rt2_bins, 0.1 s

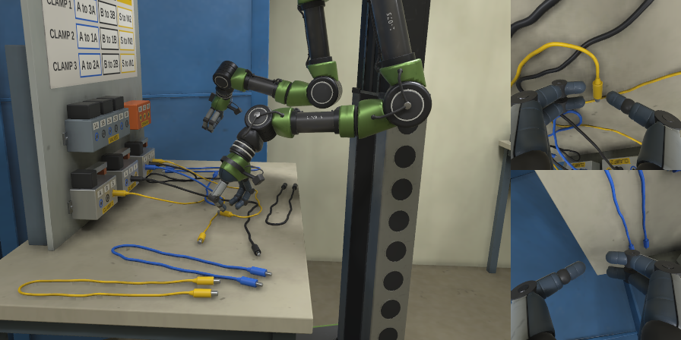R 350 -451 133, 35 -17 -92, 43 90 0, 26, tips 0 -22 129, 12 21 130, -12 21 130. L 361 123 22, 13 -17 -98, 80 60 0, 26, tips 0 22 130, 12 -21 131, -12 -21 130. Base. Camera 513 1214 405, -19 -95 -25, -98 20 1

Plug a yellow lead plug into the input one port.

0 128 128 128 128 128 128 202 128 128 128 128 128 128 128 128 128 128 128 125 128 128 132 201 128 128 128 128 128 128 128 128 128 128 128 128
